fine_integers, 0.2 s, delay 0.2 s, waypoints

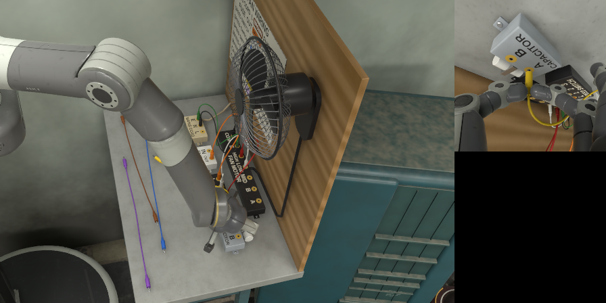R 626 -227 58, 44 35 -82, -63 78 0, 3, tips 0 -16 158, 30 95 176, 0 10 161, -30 104 173. Base. Camera 222 -960 1211, 30 61 -73, 93 -37 7
62616,-22718,5802,-8510,24157,2590,277,0,-1584,15805,3034,9467,17648,0,1023,16142,-3034,10361,17305,0,0,0

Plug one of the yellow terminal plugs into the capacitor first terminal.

62616,-22718,4602,-8550,24325,2523,0,0,-87,14807,3034,9397,17639,0,-1377,14452,-3034,10825,16982,5,0,3
